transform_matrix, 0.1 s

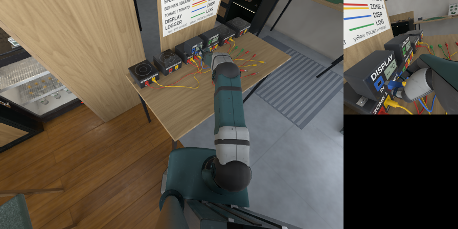R 902 85 919, 53 58 -62, 73 -68 -2, 4, tips 15 34 124, 15 61 125, 7 45 63. Base. Head 7 62. Camera 4 181 1579, 47 6 -88, 12 -99 0
matrix: 0.437 0.729 0.527 0.902 0.446 -0.684 0.577 0.085 0.781 -0.017 -0.624 0.919; gripper: 0.004; thumb: 0.015 0.034 0.124; index: 0.015 0.061 0.125; middle: 0.007 0.045 0.063
base: 0.000 0.000 0.000
head: 0.120 1.083

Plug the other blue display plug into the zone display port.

matrix: 0.435 0.732 0.524 0.907 0.448 -0.681 0.579 0.091 0.781 -0.017 -0.624 0.920; gripper: 0.000; thumb: 0.017 0.049 0.119; index: 0.018 0.045 0.119
